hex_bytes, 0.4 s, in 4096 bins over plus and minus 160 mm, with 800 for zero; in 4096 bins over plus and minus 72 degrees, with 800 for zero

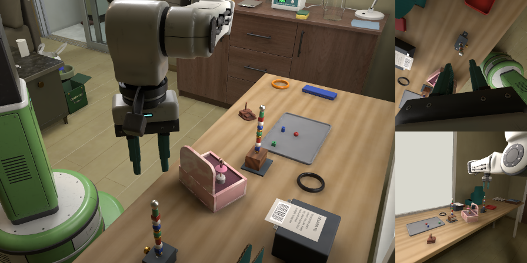R -77 368 448, 0 100 -1, -98 0 -17, 35. Base. Camera 1413, 0 56 83, 100 0 0

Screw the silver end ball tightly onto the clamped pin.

done
